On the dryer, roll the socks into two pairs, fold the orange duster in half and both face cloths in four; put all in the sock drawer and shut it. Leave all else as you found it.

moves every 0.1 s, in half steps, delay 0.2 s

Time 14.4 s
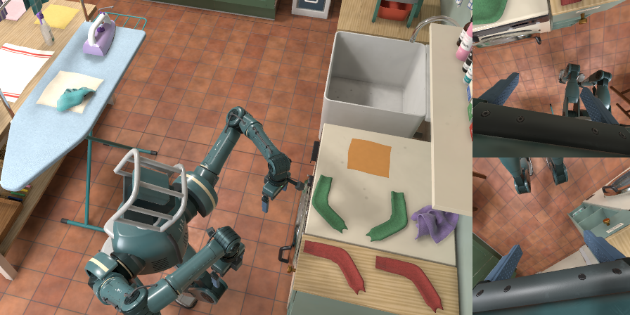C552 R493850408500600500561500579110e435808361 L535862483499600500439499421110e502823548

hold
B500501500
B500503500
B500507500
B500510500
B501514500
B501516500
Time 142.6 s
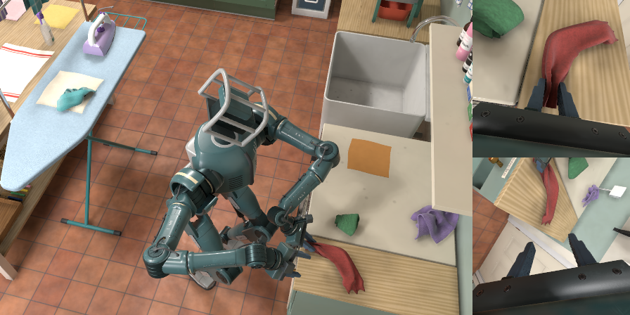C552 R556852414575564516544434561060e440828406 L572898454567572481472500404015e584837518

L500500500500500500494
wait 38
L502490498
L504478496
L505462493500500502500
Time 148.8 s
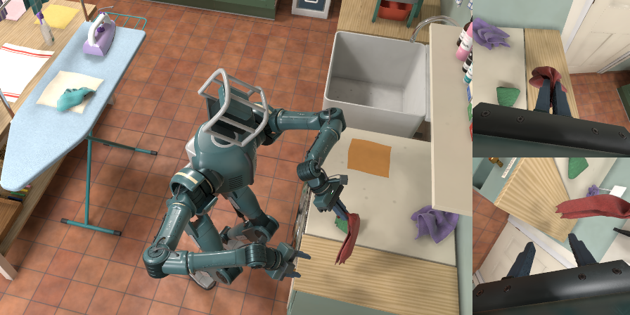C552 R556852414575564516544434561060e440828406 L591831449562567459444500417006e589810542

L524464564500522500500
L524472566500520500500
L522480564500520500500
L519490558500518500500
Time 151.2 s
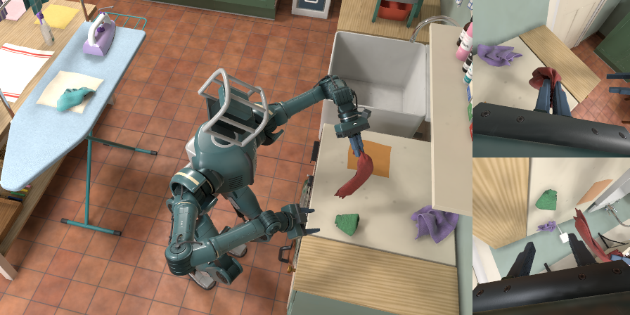C552 R571850459577552536474474593060e462822406 L608820502531567433410500457006e596829600

R543504555480478488500
R542506551482478488500
R542506547485480490500
R532504536487484491500
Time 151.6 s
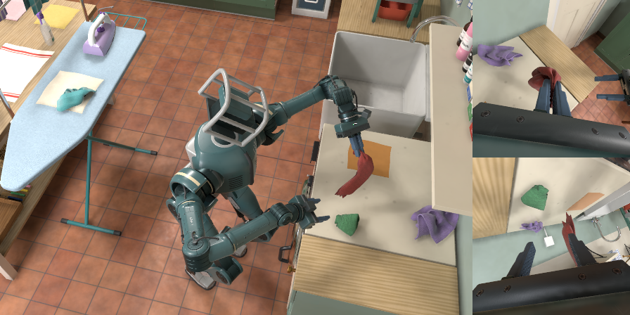C552 R579851471575551542457490589060e475820409 L608820502532567433410500457006e596829600

R523502525491490493500
R512502513
hold
R500500498500500500500
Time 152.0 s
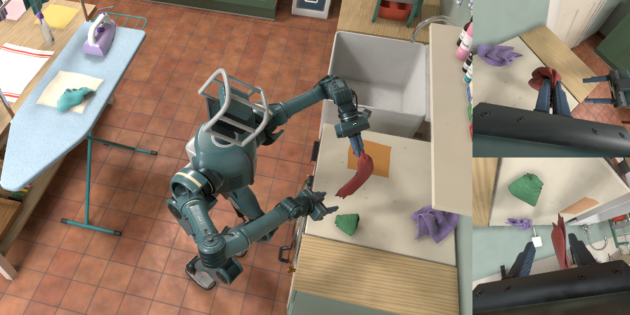C552 R586852478573550546447500585060e483820411 L608820502532567433410500457006e596829600

hold
hold
hold
hold
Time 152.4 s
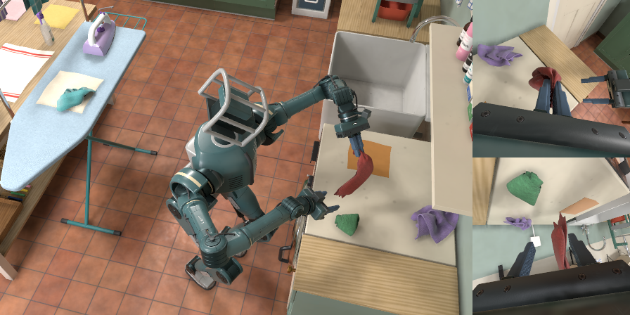C552 R586852478573550546447500585060e483821411 L608820502531567433410500457006e596829600

hold
hold
hold
Re497480506
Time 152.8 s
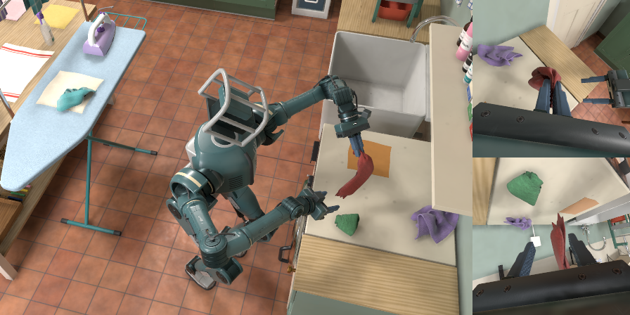C552 R586852478573550546447500585060e483821411 L608820502531567433410500457006e596829600

Re496464515
Re494460517
Re496470515
hold
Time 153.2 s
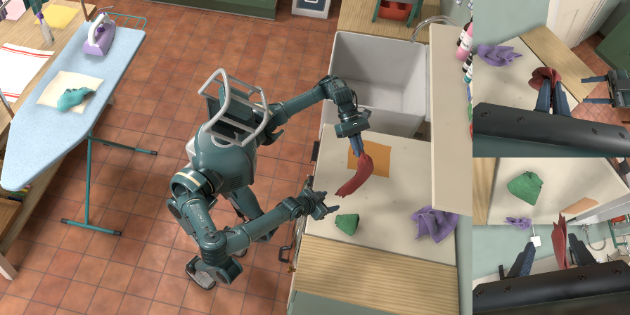C552 R586852478573550546447500585060e482815413 L608820502532567433410500457006e596829600

hold
R500500500
hold
hold
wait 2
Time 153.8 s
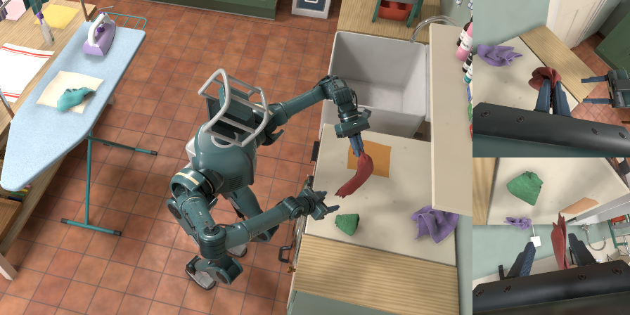C552 R586852478573550546447500585060e482813414 L608820502532567433410500457006e596829600

R503500510
R508500519498504502500
R516502530496506504500e528470529
R521504538497508506500e537466538
R525506537497510506500
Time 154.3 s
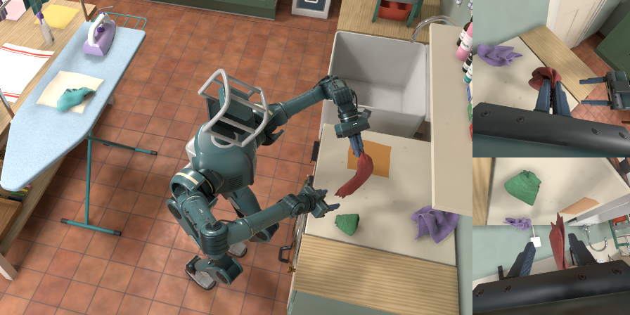C552 R588852482574552543449500586060e485809418 L608820502532567433410500457006e596829600

R524506533497510506500
R523508527
R525510521
R524516517
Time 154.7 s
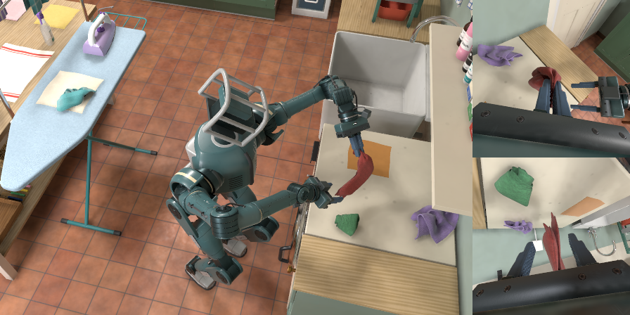C552 R593854489574556538454500589060e493802427 L608820502532567433410500457006e596829600

R524518515
R523520511
R521520506e522504516
R516516502
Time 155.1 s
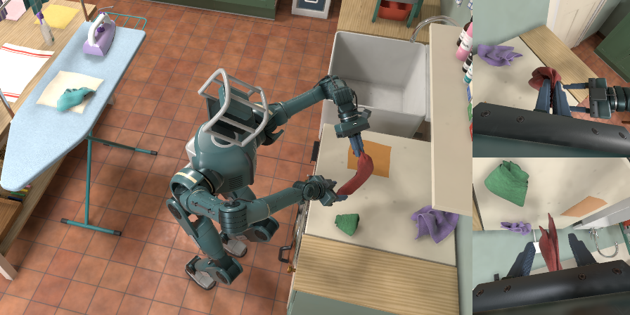C552 R598857493574556538454500589060e499803430 L608820502532567433410500457006e596829600

R512510501
hold
R502502498
hold
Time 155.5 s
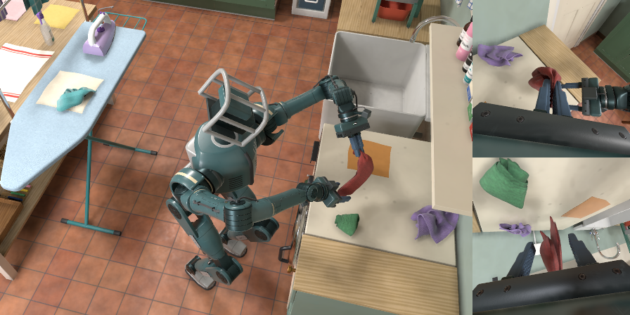C552 R601860493574556538454500589060e501804432 L608820502532567433410500457006e596829600

hold
R500500500500500500460
R500500500500500500460
R500500500500500500460
R500500500500500500460
R500500500500500500460
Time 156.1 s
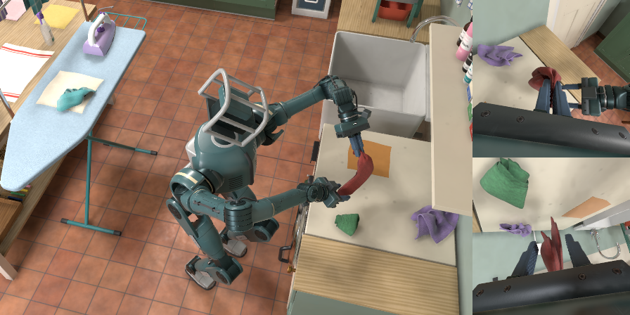C552 R601860493574555538454500589040e501804432 L608820502531567433410500457006e596829600

hold
hold
hold
hold
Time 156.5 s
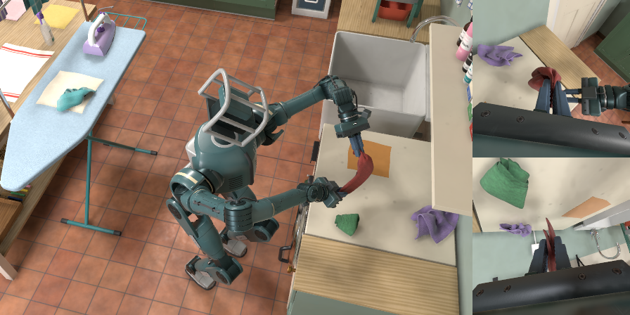C552 R601860493574555538454500589004e501804432 L608820502531567433410500457006e596829600

hold
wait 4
R500500500504504504500
R500500500511510507500
R500502500519516510500 L502500502
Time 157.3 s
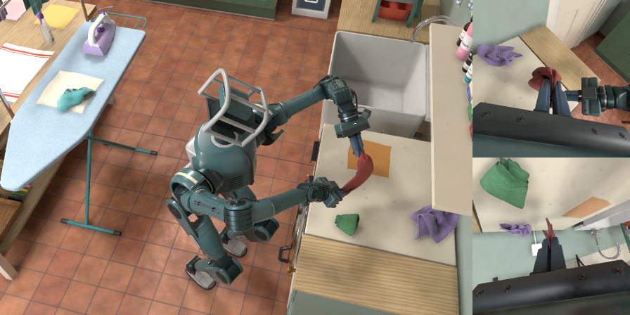C552 R601860493574556538455499589003e501804432 L608820502531567433410500457006e596829600

R500502500526518513500 L502502504
R502504502528520515500 L505502505498500502500
R502504502528520515500 L505502505
R502504502528520513500 L507502507498500504500
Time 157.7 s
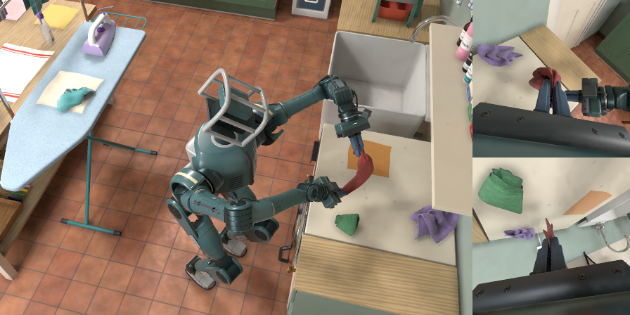C552 R601860493574556538466482592003e502805431 L608821503531567433410500457006e596829601

R502504500530520513500 L507504507
R504506502528520515500e504502502 L507506507498500504500
R504506502528520515500 L509506509498500504500
R504508504528520513500 L509506511498498504500
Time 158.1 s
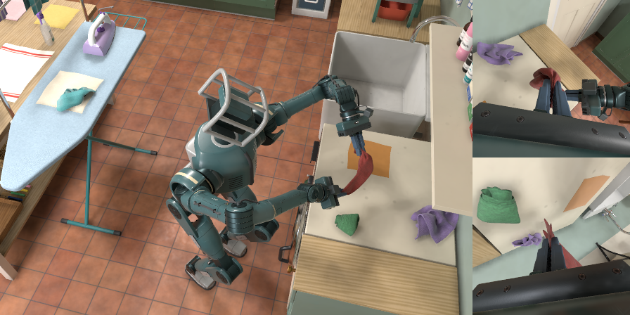C552 R601861493574555539482460590003e502806431 L610821504530567432410497457006e595830602

R504510502528518513500 L509506511496498504500
R504510502528518515500 L509506511496498504500
R504508502528520515500 L509508511497498506500
R504510502528520515500 L509508511497500506500
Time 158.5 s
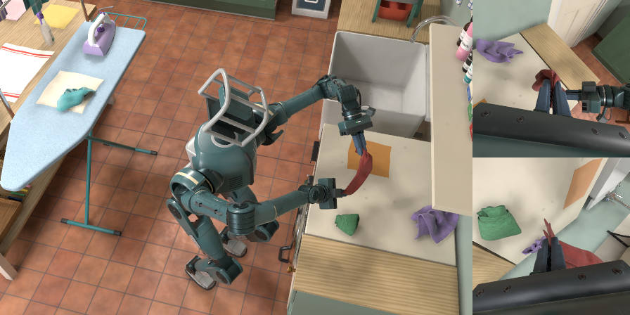C552 R602863493574555540500442581003e504808430 L612823506528567431410493456006e594832605

R504510504528518515500 L509508511497500506500
R506510501530518515500 L510510513497498506500
R506510501530518515500e506512497 L510510513497498506500
R504510504528518515500e506510499 L508510513497498506500
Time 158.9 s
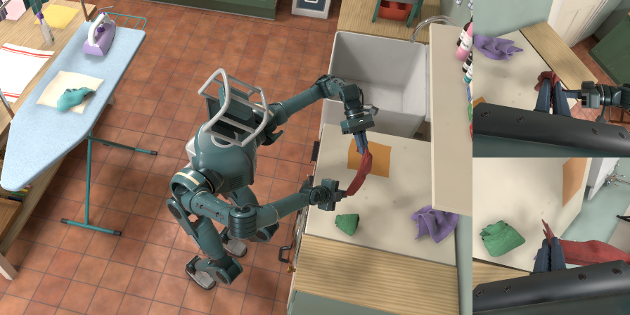C552 R603865494573555541517427566003e505812429 L614824508526566430411488456006e593834608

R504512504526518515500 L508510513497498506500
R504512502526518515500 L505510511497498506500
R506512501528518515500 L505512509497498508500
R506512501528520515500 L505512509495498509500
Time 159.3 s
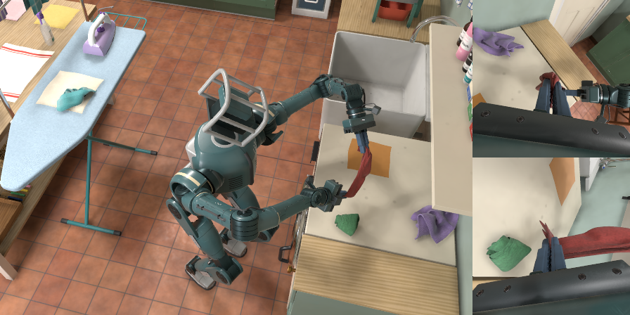C552 R604867494573554542533418547003e507815429 L615827511523566429413482455006e592837611

R504512502528520515500 L505512509495498509500
R504510502528518517500 L503512510497498506500
R504510502528518517500 L501514508497498506500
R504512502528518517500 L501514506495498509500
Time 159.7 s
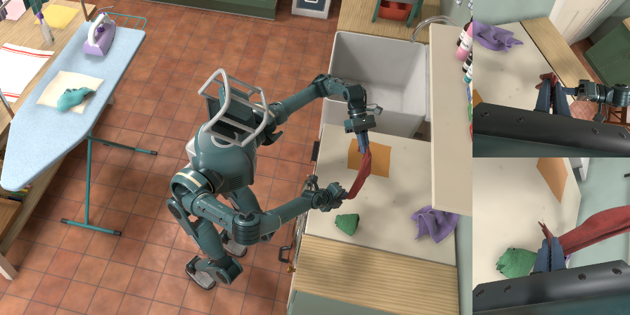C552 R605869495573553543547415524003e508819427 L616830513520565427414476454006e591839613

R504510502528518517500 L501514508495498509500
R504510502528518517500 L499514506497498506500
R504510502528520517500 L496512504497498506500
R504508500526520517500 L496512504495498509500
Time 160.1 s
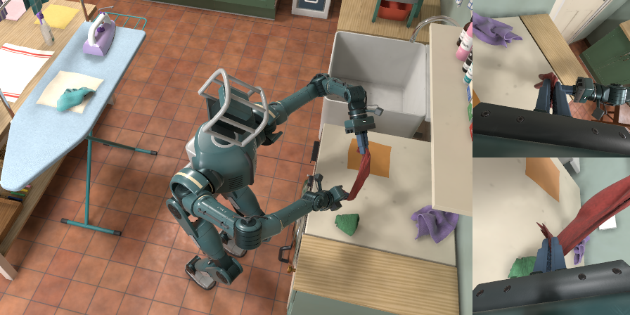C552 R606871495572553545559419500003e509823426 L616833514518565426417470454006e589840616

R504506500526518515500e502508498 L496512504495498509500
R504508500528518517500 L496512504497498506500
R502508502528518517500 L496510504497498506500
R502506502526520517500 L496510502497498506500
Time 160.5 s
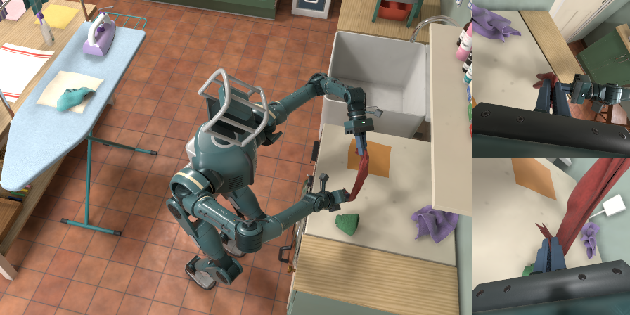C552 R607872496572552546566429476003e510826426 L616836515515563424419464454006e587842618

R502504500526520517500 L496510502497498506500
R502504500528520517500 L495508505497498506500
R502502498528520517500 L495508505495498507500
R500502500528520519500e500506498 L494506503497498506500
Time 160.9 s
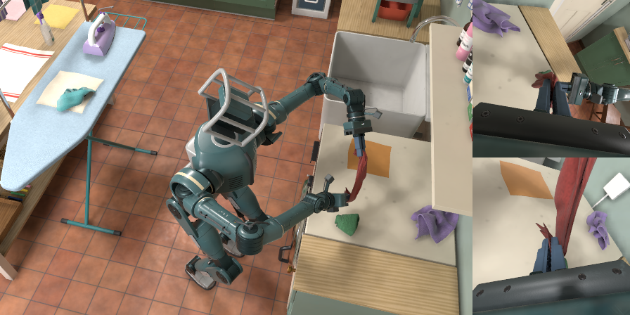C552 R608874496572552546570445454003e510830425 L615838516513562423422459453006e586843620

R500500498526520519500 L494506503497498506500
R500500500526520517500 L494506503497500506500
R500500500526520517500 L496506502496500504500
R500502500528520519500 L496506500498498504500
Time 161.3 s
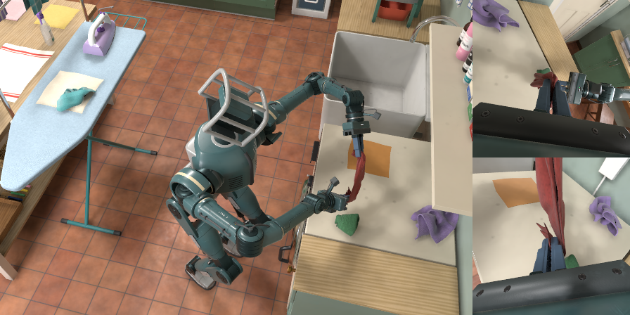C552 R608874496572552546567465435003e510831424 L613840516511561422424454453006e584843622

R500500498528520517500 L494506501498498504500
R500500498528520517500 L494508503498498504500
R500500500526520517500e502508500 L494508503496500504500
R502502500526520519500 L494506503
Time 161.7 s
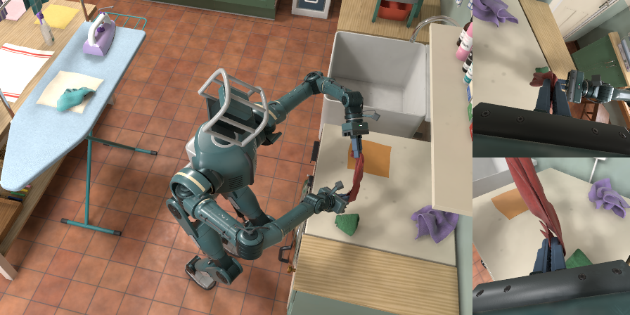C552 R608874496572552546560488421003e510835423 L612842516510560421426451453006e583844623

R500500500526520519500 L494506503498500502500
R500500500528520517500 L494506501
R500502500526518515500 L494506501
R500502500522514514500e500502500 L494506501
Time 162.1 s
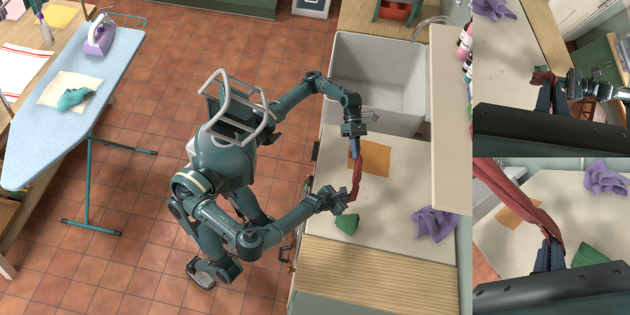C552 R608874496572552546547512413003e510837423 L611843517509559420427449454006e582844624

R500500498515512510500 L496504502
R500500500509508507500 L498502502
R500500500
R500500500500500500500
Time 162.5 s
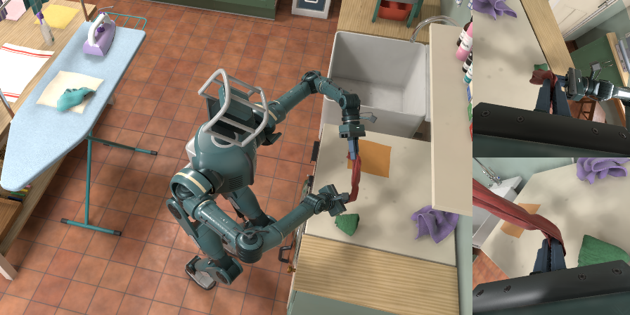C552 R608874496572552546537528411003e510837423 L610845517509559420427449454006e581845625

hold
hold
hold
hold
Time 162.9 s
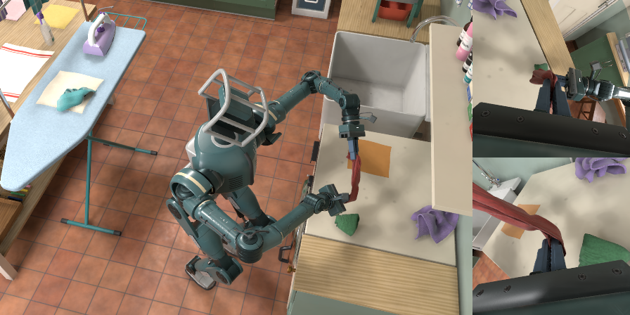C552 R608874496572552546536529411003e510837423 L610845517509559420427449454006e581845625

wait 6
Re500480504
Re502448514
Re500432520
R500502500500500502500e501428528
Re502430534
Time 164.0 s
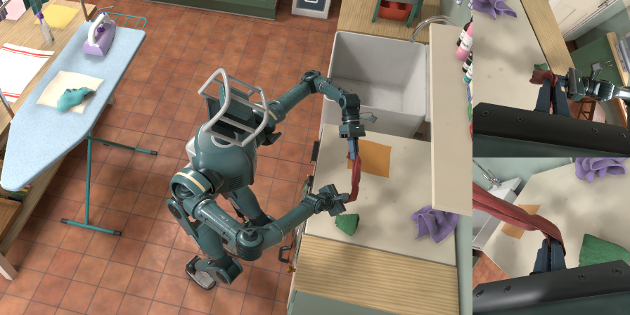C552 R608874496572552546537528411003e510829425 L610845517509559420427449454006e581845625

Re503432540
R498500498e501436542
Re500452534
hold
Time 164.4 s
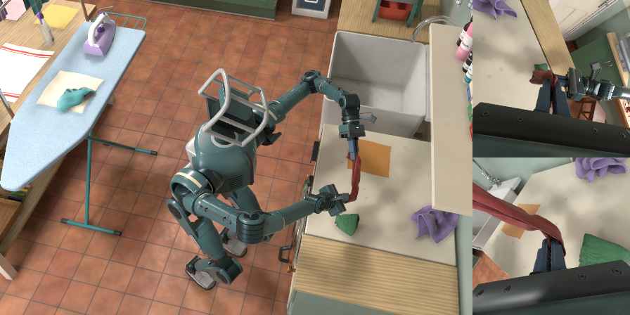C552 R608874496572552546537529411003e511814433 L610845517509559420427449454006e581845625

hold
hold
R500500500506504503500 L498500498
R500500500513510509500e500496504 L494500497
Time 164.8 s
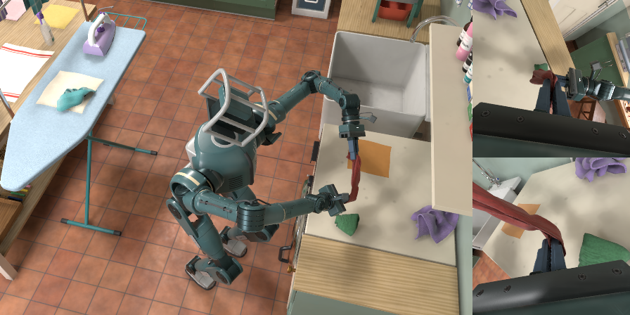C552 R608874496572552546536529411003e511812435 L610845517509559420427449454006e581845625

R500500498520516514500e501490510 L487500495500498502500
R500500500526518517500e499490512 L485500494
R500502500528520517500 L483502492
R502502500528520517500 L483502492
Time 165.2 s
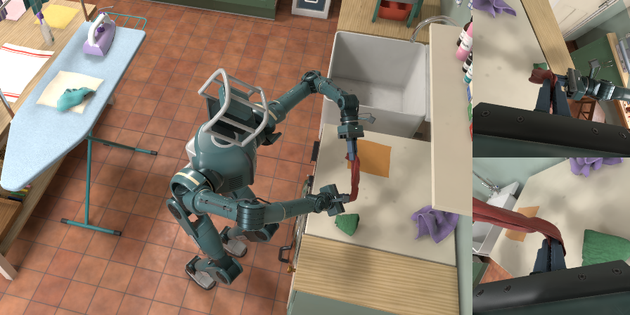C552 R608874496572552546525543413003e511810437 L608845516509560420428448453006e582844625

R500500500526520519500 L485502496
R500500498528520519500 L489504495
R500500498528520519500 L492506497
R500500500528520517500 L492508501
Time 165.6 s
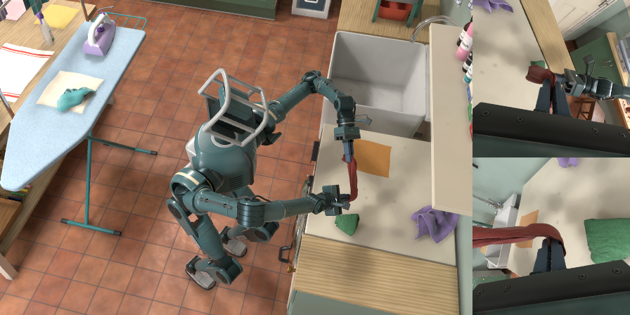C552 R608874496572552547506562422003e511810437 L605846514509560420428448453006e582844625

R500500500526520517500 L494508501
R500502500526520519500 L496508500
R502502498528520519500 L496508498
R502500498528520517500 L494508499
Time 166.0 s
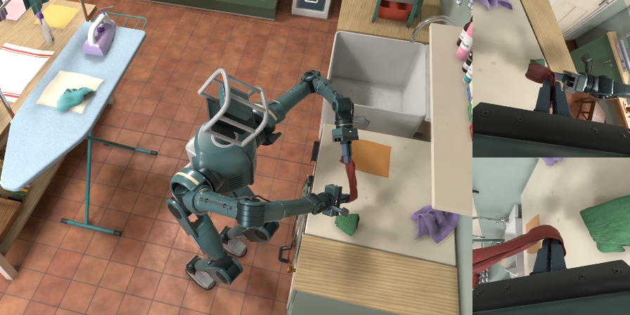C552 R608874496572552547486576437003e511810437 L604847514509560420428448453006e581845625

R500500500528520517500 L494508499
R498500502526520519500 L494508501
R500500500526520519500 L496508500
R500500500528520519500 L496508498
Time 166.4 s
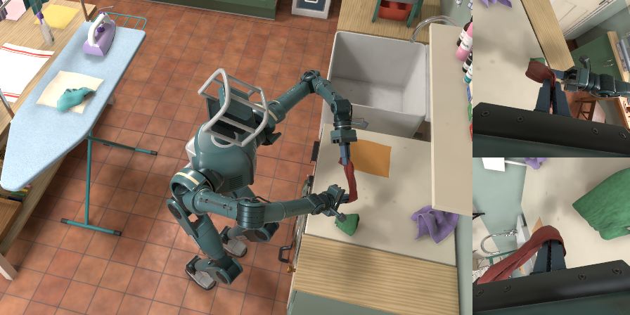C552 R608874496572552547468584457003e511810437 L602849514509560420428448453006e580845626

R500500498528520517500 L494508499
R500500498528520517500 L494510499
R500500500528520519500 L494508499
R502502500526520519500 L496508498
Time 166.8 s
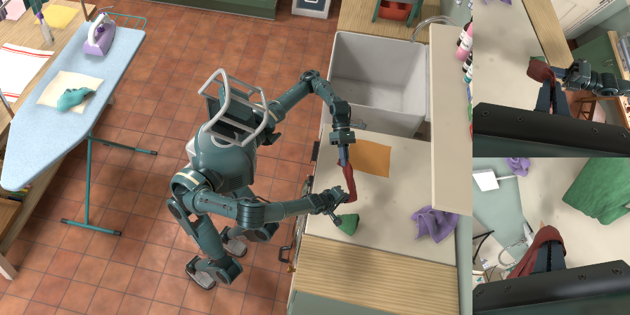C552 R608874496572551547452585480003e511810437 L601851513509560420428448453006e580845627

R502500500526520517500 L496508498
R500500500528520517500 L496508498
R500500500528520519500 L496508496
R500502498528520519500 L496508496
